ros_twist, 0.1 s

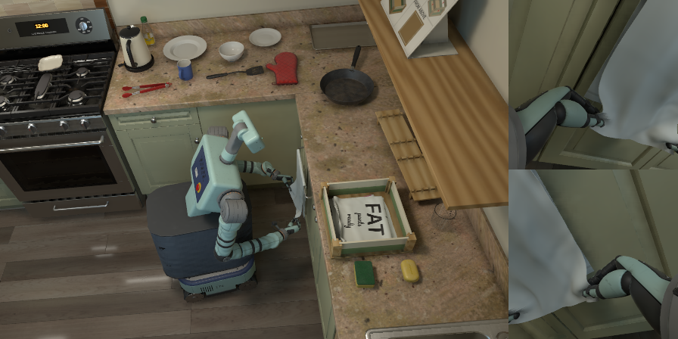R 483 -67 459, 40 88 -24, 91 -41 0, 0, tips 13 34 106, 18 41 105, 4 39 106. L 515 138 459, 9 -97 -24, -100 -9 0, 0, tips 13 -35 106, 18 -45 106, 4 -38 106. Base. Camera 110 -1339 2421, 9 65 -76, 97 -21 -7

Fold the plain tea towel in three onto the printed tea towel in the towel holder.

right_twist: {linear: {x: -0.063, y: 0.000, z: 0.075}, angular: {x: -0.18, y: 0.07, z: 0.00}}
right_gripper: {position: 0.000}
right_thumb: {thumb_x: 0.000, thumb_y: 0.000, thumb_z: 0.000}
right_index: {index_x: 0.000, index_y: 0.000, index_z: 0.000}
right_middle: {middle_x: 0.000, middle_y: 0.000, middle_z: 0.000}
left_twist: {linear: {x: -0.063, y: -0.004, z: 0.070}, angular: {x: 0.09, y: -0.03, z: 0.01}}
left_gripper: {position: 0.000}
left_thumb: {thumb_x: 0.000, thumb_y: 0.000, thumb_z: 0.000}
left_index: {index_x: 0.000, index_y: 0.000, index_z: 0.000}
left_middle: {middle_x: 0.000, middle_y: 0.000, middle_z: 0.000}
cmd_vel: {linear: {x: 0.000, y: 0.000}, angular: {z: 0.00}}
